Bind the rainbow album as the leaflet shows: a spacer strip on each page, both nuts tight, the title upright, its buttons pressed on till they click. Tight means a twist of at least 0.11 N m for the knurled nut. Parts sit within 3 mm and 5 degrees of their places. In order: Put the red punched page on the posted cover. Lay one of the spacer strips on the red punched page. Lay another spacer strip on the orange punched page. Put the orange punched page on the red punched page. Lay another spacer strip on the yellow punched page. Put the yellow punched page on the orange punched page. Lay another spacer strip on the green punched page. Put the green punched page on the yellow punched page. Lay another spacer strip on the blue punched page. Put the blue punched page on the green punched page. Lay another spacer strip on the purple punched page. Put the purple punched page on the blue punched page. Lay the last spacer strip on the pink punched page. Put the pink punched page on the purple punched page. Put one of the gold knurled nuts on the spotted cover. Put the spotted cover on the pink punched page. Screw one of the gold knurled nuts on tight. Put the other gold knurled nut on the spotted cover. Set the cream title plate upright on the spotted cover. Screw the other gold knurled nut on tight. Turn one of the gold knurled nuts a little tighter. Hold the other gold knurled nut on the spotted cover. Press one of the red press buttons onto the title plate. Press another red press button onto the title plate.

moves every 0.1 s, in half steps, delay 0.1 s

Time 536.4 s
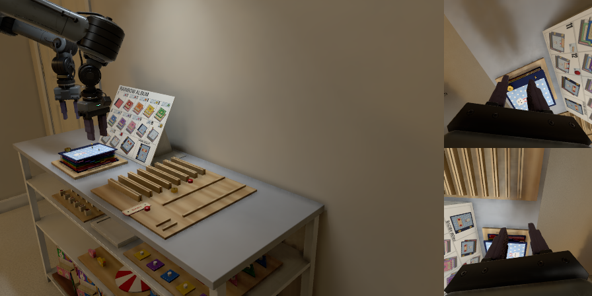C520 R390596545500600503449502414045e424510486 L341597617499600498598501520040e277500643

R500500500 L501498506500482500500
L500500502500488500500
L500498502500492500500
hold
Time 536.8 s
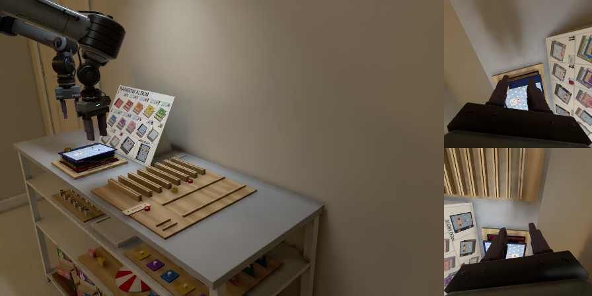C520 R390596545501600503450503413045e424509486 L341597618499600498594501533040e277500643

hold
hold
B500498500
B500492500
B500483500
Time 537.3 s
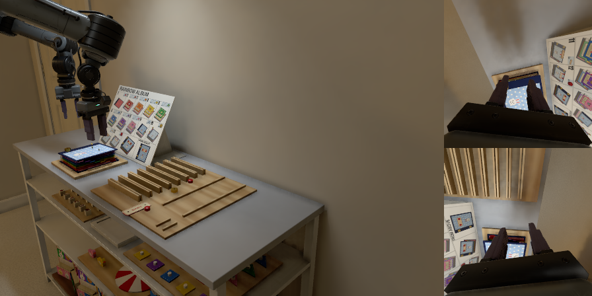C520 R390596545500600503450503414045e425510485 L341597618499600498594501534040e278500642

B500473501
B500465501
B500458501
B500451501
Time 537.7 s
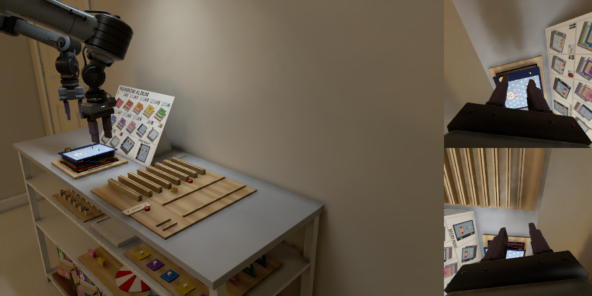C520 R399596536501600503450502413045e436510475 L350597609499600498594501534040e288500631

B500445501
B500440501
B500437501
B501434501
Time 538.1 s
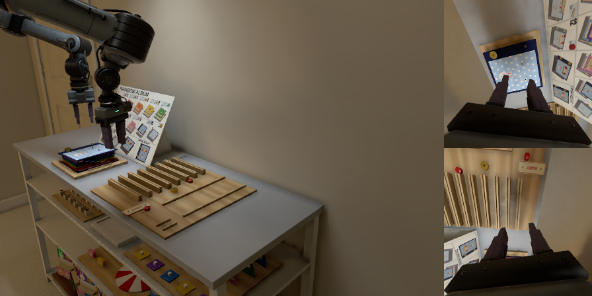C520 R417596518501600503450502413045e454510457 L367597591499600498594501534040e306500612

B501433501
B500433501
B500434501
B500436502
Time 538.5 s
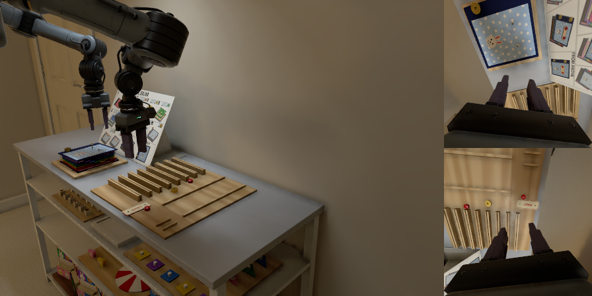C520 R439596497501600503451502413045e476510436 L389597570500600498594501535040e327500591

B500440502
B500445501
B500450500
B500456501
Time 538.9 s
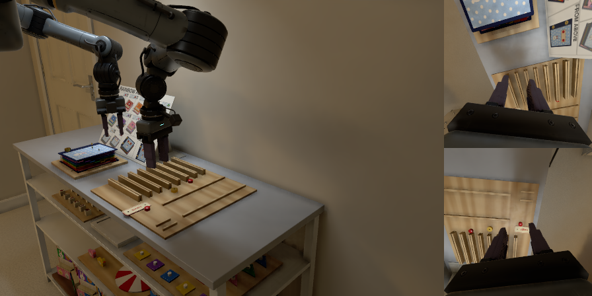C520 R457596479501600503451502413045e494510418 L407597551499600498594501535040e344500573

B500464501
B500473500
B500481500
B500489500
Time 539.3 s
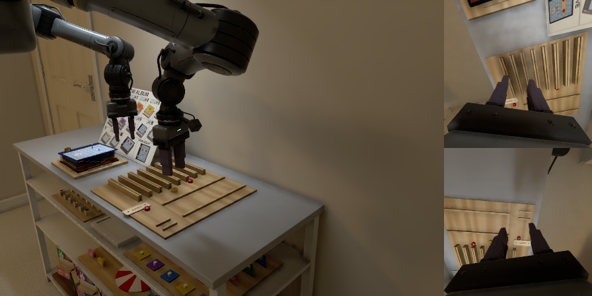C520 R468596469501600503451503413045e503510409 L418597541499600498594501535040e354500564

hold
hold
hold
hold
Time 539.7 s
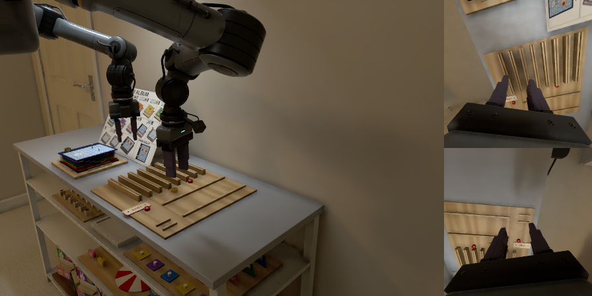C520 R469596468500600503451503413045e504510409 L418597540499600498594501535040e354500563

hold
hold
hold
L519504492500494500500
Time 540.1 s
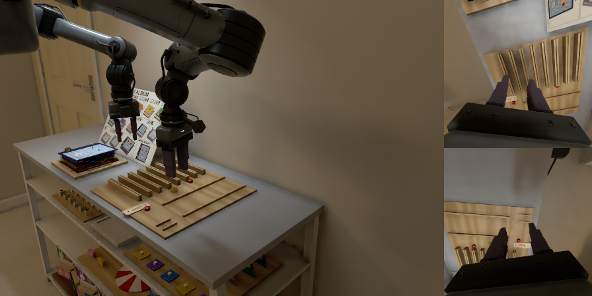C520 R469596468501600503451503413045e504510409 L419597540499600498594501535040e354500563

L539510485500488500500
L554516477500486500500
L560520475500484500500
L566522472500482500500
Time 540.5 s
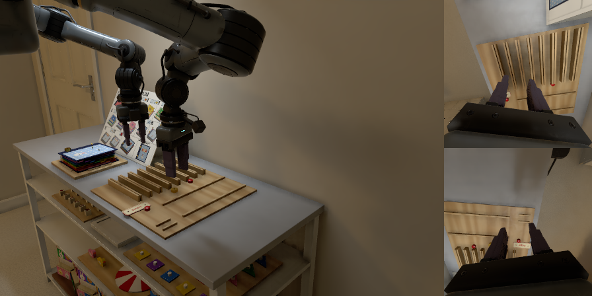C520 R469596468501600503451503413045e504510409 L429600535499600498589502545040e365504559

L570522470500480500500
L570522472502478500500
L568522472502480500500
L564524472500482500500
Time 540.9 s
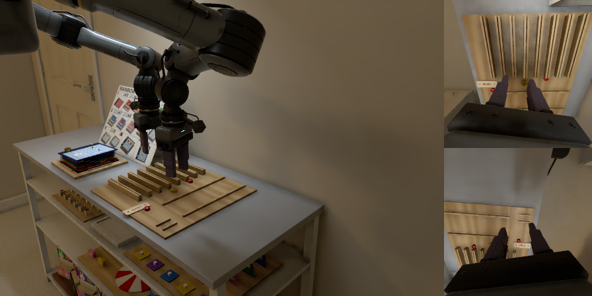C520 R469596468501600503451502413045e504510409 L445605529499600498581502558040e380508550

L560526475500482498500
L548528480502484498500
L539534485502488500500
L525542488500492500500
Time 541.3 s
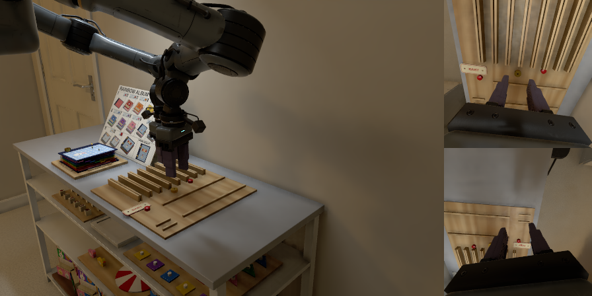C520 R469596468501600503451502413045e504510409 L456612525500600498574501568040e391512540

L515546491
L507546493500498500500
L507544493500496500500
L506540496
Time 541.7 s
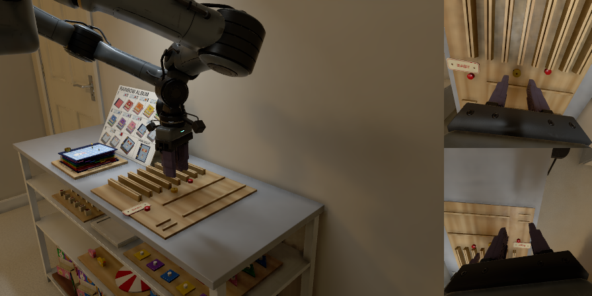C520 R469596468501600503451502413045e504510409 L459622523499600498571502570040e395517533

L504532498
L504522500
L502514498
L500506498500498498500
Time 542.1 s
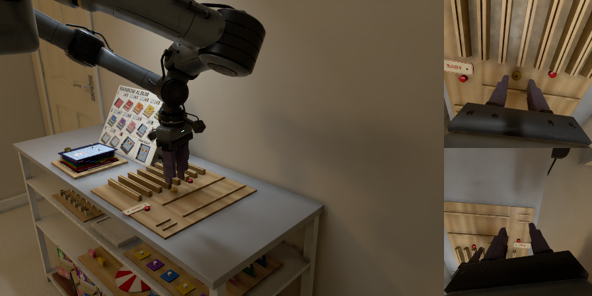C520 R469596468501600503451503413045e504510409 L459628522499600498571502570040e397519528

hold
L500500502
hold
L500500500500500500503
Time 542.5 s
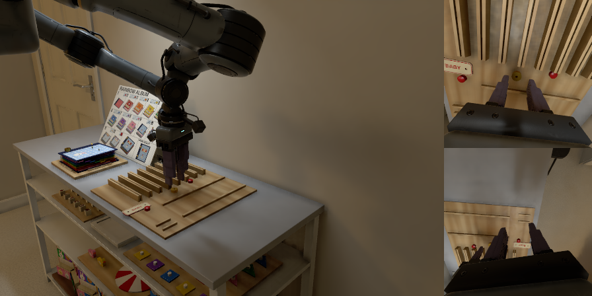C520 R469596468501600503451503413045e504510409 L459628522500600498571501571040e396520529

L498506500
L496514500500500500497
L496520498
L496520498
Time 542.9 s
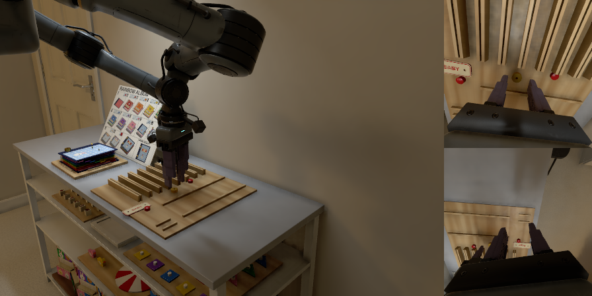C520 R469596468501600503451503413045e504510409 L459631522500600498571501571043e396521528

L498520498
L500518498
L500516498
L498514498
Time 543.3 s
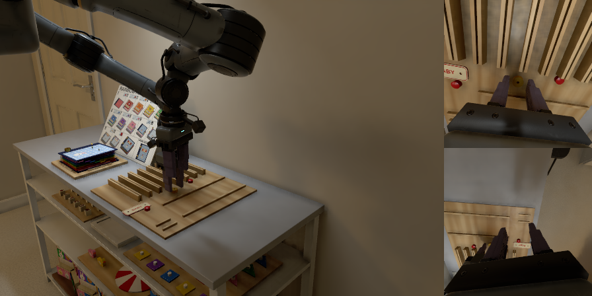C520 R469596467501600503451502413045e504510409 L458635522500600498571501571037e397523525

L498510500
L500506500
hold
hold
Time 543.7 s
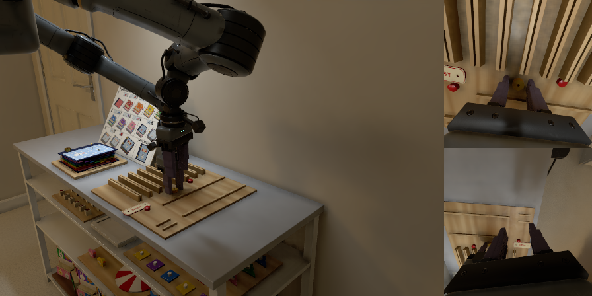C520 R469596468501600503451503413045e504510409 L458636522500600498571501571037e397523523

L500500500
hold
L500500500500500500496
hold
L500500502
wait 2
L500500500500500500496
hold
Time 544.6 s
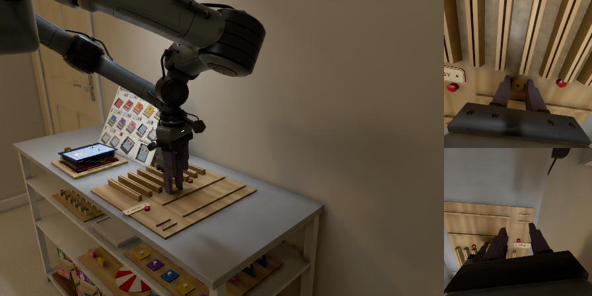C520 R469596468501600503451503413045e504510409 L458636522500600498571501571028e397523523

hold
L500500500500500500496
hold
L500500500500500500496
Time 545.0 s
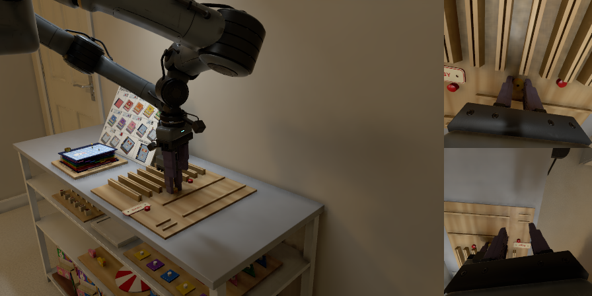C520 R469596468501600503451503413045e504510409 L458636522500600498571501571025e397523523

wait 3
L500500500500500500496
hold
hold
L500490500
L500476500
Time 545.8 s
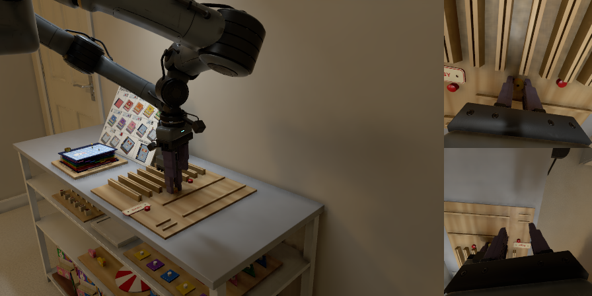C520 R469596467501600503451502413045e504510409 L458636522500600498571501571023e397523524

L500468502
L500466504500498500500e496480526
L496462504500494500500
L491462507500490502500
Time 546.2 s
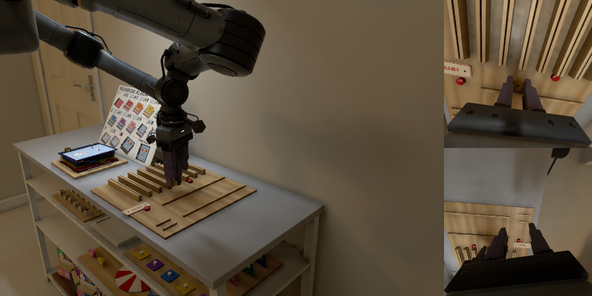C520 R469596467501600503451503413045e504509409 L458628523501600498569501572023e395519531

L483462510500486502500
R498500500500498500500 L481464510500480500500
R490502505500492500500e501492514 L475466514500474500500
R481506510500482500500e502484528 L473468516498470500500
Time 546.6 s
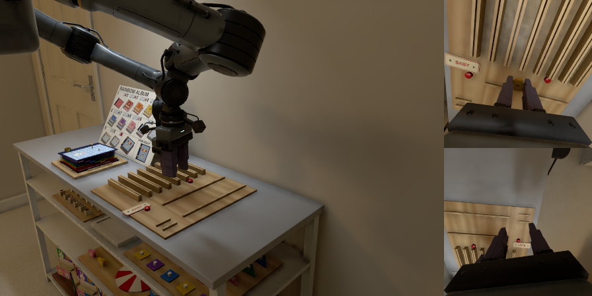C520 R468596468500600503453503412045e504509410 L453619525500600499557501582023e389517539

R475508512500476500500e501482536 L471470519500468500500
R471510515500472500500e499482538 L469470519500466500500
R469510515500468500500e496482543 L469472519500466500500
R467512515500466500500e494484543 L470472521500466500500
